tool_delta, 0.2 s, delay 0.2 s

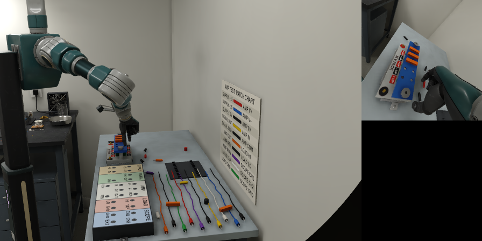R -253 517 1588, 3 100 -5, 15 5 99, 38, tips 15 10 124, 15 83 126, 6 44 74, -10 40 66, -22 39 59. Base. Camera 627, 0 26 97, 100 1 0

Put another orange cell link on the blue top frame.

R444424518505495532501t500500500i500500500m500500500l500500500 B500500500
